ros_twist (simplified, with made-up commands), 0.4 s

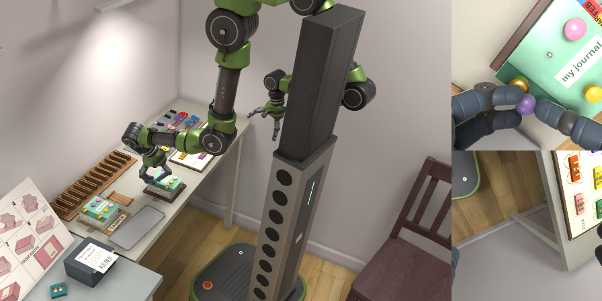R 190 -221 189, 41 0 -91, 91 0 41, 126, tips 0 -75 146, 12 74 147, -12 74 147. L 363 260 67, 0 0 -100, -68 -74 -1, 9, tips 0 15 129, 12 -11 131, -12 -11 131. Base. Camera -586 1140 1179, 47 -66 -59, -78 -62 8

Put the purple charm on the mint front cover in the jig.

right_twist: {linear: {x: 0.000, y: 0.000, z: 0.000}, angular: {x: 0.00, y: 0.00, z: 0.00}}
right_gripper: {position: 0.126}
right_thumb: {thumb_x: 0.000, thumb_y: 0.000, thumb_z: 0.000}
right_index: {index_x: 0.000, index_y: 0.000, index_z: 0.000}
right_middle: {middle_x: 0.000, middle_y: 0.000, middle_z: 0.000}
left_twist: {linear: {x: 0.029, y: -0.059, z: -0.001}, angular: {x: 0.00, y: -0.04, z: -0.46}}
left_gripper: {position: 0.006}
left_thumb: {thumb_x: 0.000, thumb_y: 0.000, thumb_z: 0.000}
left_index: {index_x: 0.000, index_y: 0.000, index_z: 0.000}
left_middle: {middle_x: 0.000, middle_y: 0.000, middle_z: 0.000}
cmd_vel: {linear: {x: 0.000, y: 0.000}, angular: {z: 0.000}}
